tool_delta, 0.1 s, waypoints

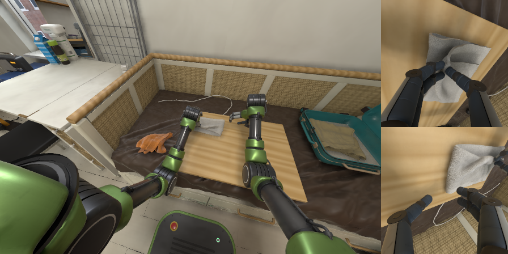R 295 599 588, -39 84 38, -89 -45 7, 47, tips 0 -33 145, 12 32 147, -12 32 146. L 52 644 607, 18 96 22, 6 -23 97, 0, tips 0 10 146, 12 -7 148, -12 -6 147. Base. Head 14 48. Camera 719, 0 74 67, 100 0 0

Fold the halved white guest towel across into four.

R500500500500500500501t500500500i500500500m500500500 L522490494487507491500t500484493i500514494m500511495 B500500500 E499500
